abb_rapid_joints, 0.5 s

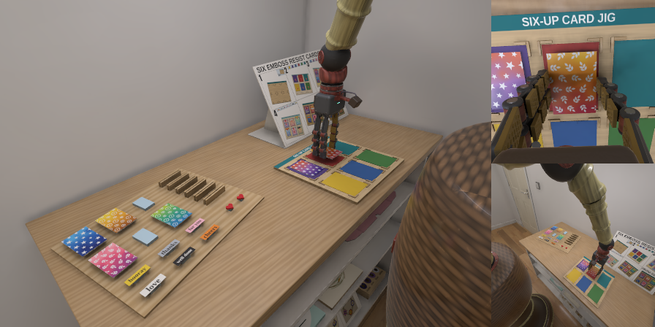R joints 35 38 47 64 0 31 -33, 539 -358 47, 0 0 -100, -5 -100 0, 59. Torso joints 410. Base. Camera 118 435 489, 61 -62 -49, -73 -68 -5
MoveAbsJ [35.3,37.8,46.7,63.8,0.2,31.4,-32.8], vmax, fine, tool0;
g_MoveTo 59.4;
Set_torso [409.5];
Set_base [0.0,0.0,0.0];

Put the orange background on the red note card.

MoveAbsJ [35.2,39.6,46.7,62.8,0.3,30.6,-32.8], vmax, fine, tool0;
g_MoveTo 55.6;
